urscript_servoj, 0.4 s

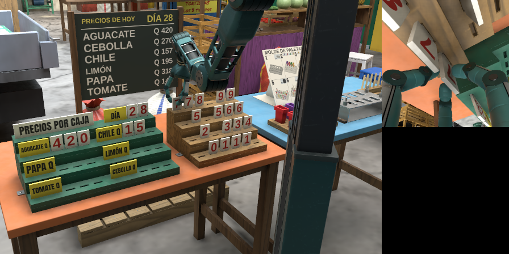R joints 57 29 83 -17 -90 -128, 348 -405 188, 20 17 -97, 33 92 23, 21, tips 0 -18 152, 16 9 152, -17 10 152. Torso joints 808. Base. Camera 60 1063 709, 14 -91 -39, -99 -16 2
servoj([0.9970, 0.5032, 1.4532, -0.3020, -1.5725, -2.2256])
rq_move(218)
set_thumb([0.000, -0.018, 0.152])
set_index([0.016, 0.009, 0.152])
set_middle([-0.017, 0.010, 0.152])
set_torso([0.808])
set_base([0.000, 0.000, 0.0000])

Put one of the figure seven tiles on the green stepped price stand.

servoj([0.9961, 0.5014, 1.4557, -0.3024, -1.5724, -2.2250])
rq_move(240)
set_thumb([0.000, -0.012, 0.152])
set_index([0.010, 0.006, 0.152])
set_middle([-0.011, 0.007, 0.152])
set_base([0.000, 0.000, -0.0006])
